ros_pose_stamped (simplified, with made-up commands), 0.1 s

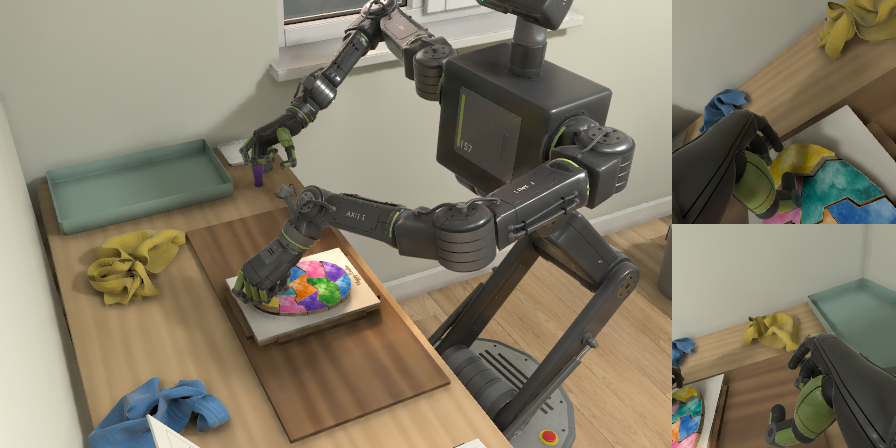R 397 -339 140, 44 65 -61, 83 -56 0, 31, tips 16 15 107, 16 78 107, 6 44 74, -10 40 66, -21 39 59. L 560 -72 43, 2 -4 -100, -100 9 -2, 16, tips 17 -24 107, 17 -68 108, 6 -44 67, -10 -42 60, -22 -40 55. Base. Camera 1010 867 953, -45 -68 -58, -84 55 0
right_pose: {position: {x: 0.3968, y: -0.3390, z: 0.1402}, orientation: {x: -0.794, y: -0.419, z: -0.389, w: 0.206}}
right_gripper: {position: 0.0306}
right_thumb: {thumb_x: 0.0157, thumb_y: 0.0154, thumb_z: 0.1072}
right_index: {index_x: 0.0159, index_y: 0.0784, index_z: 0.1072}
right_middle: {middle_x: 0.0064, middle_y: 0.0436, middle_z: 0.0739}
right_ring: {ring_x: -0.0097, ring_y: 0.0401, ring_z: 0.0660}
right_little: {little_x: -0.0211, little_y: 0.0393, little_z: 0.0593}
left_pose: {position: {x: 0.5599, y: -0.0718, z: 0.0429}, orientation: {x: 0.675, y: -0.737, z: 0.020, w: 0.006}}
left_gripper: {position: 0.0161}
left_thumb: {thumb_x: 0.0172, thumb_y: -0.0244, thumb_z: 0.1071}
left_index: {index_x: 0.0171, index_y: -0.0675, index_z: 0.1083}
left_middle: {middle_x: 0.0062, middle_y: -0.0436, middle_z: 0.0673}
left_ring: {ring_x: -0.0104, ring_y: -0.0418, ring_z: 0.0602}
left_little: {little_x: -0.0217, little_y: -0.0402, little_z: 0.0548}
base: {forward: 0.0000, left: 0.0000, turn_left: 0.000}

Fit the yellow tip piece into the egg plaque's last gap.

right_pose: {position: {x: 0.3966, y: -0.3390, z: 0.1402}, orientation: {x: -0.794, y: -0.419, z: -0.389, w: 0.206}}
right_thumb: {thumb_x: 0.0156, thumb_y: 0.0154, thumb_z: 0.1072}
right_index: {index_x: 0.0158, index_y: 0.0784, index_z: 0.1071}
right_middle: {middle_x: 0.0064, middle_y: 0.0437, middle_z: 0.0732}
right_ring: {ring_x: -0.0097, ring_y: 0.0398, ring_z: 0.0654}
right_little: {little_x: -0.0213, little_y: 0.0397, little_z: 0.0588}
left_pose: {position: {x: 0.5578, y: -0.0717, z: 0.0377}, orientation: {x: 0.676, y: -0.737, z: 0.020, w: 0.006}}
left_gripper: {position: 0.0014}
left_thumb: {thumb_x: 0.0172, thumb_y: -0.0265, thumb_z: 0.1060}
left_index: {index_x: 0.0177, index_y: -0.0636, index_z: 0.1066}
left_middle: {middle_x: 0.0061, middle_y: -0.0435, middle_z: 0.0674}
left_ring: {ring_x: -0.0105, ring_y: -0.0419, ring_z: 0.0601}
left_little: {little_x: -0.0212, little_y: -0.0402, little_z: 0.0549}
